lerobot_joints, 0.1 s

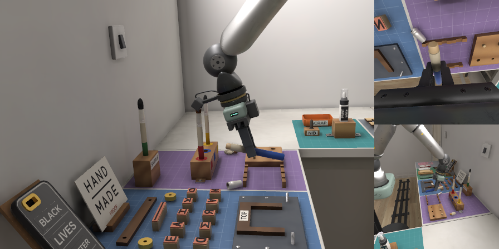R joints 30 38 18 103 -18 57 0, 473 -149 82, -28 0 -96, -4 -100 1, 15. Torso joints 518. Base. Camera 442 718 374, 20 -95 -25, -98 -19 -7
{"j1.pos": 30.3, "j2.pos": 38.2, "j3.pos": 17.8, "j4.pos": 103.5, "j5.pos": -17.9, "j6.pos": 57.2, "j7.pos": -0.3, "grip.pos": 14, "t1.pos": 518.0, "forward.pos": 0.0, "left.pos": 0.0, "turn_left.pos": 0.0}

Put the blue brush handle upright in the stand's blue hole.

{"j1.pos": 36.2, "j2.pos": 30.8, "j3.pos": 20.8, "j4.pos": 108.6, "j5.pos": -16.3, "j6.pos": 44.9, "j7.pos": -1.1, "grip.pos": 0, "t1.pos": 517.9, "forward.pos": 0.0, "left.pos": -0.1, "turn_left.pos": 0.0}
